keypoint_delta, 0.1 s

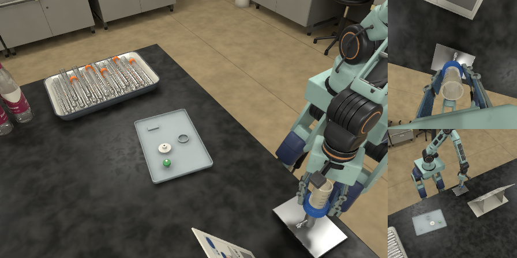R 263 643 407, 0 100 0, -89 0 46, 57. Base. Camera 763, -4 69 72, 100 5 0

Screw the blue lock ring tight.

R499500500493499505510500495 B500500500
